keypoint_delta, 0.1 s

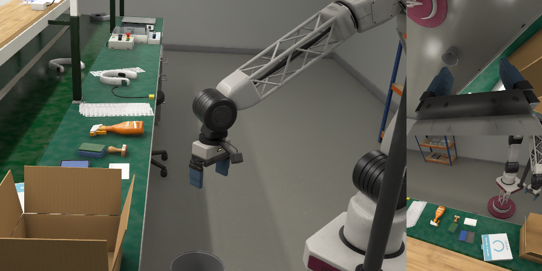R 56 629 1208, 0 100 0, -67 0 -74, 94. Camera 890, 2 39 92, 100 -6 0

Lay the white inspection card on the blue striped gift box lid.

R496503507473501470525499530
